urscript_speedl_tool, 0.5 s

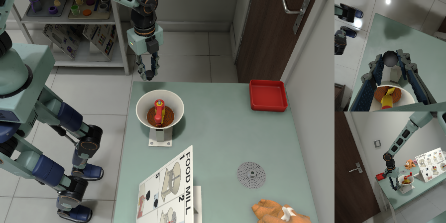R -78 752 699, 0 100 -1, 83 1 56, 32. Camera 888, -2 82 58, 100 2 0

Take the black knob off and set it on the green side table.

speedl(in_tool([0.002, 0.000, 0.167, 0.00, 0.00, 0.00]), a=5)
rq_move(255)
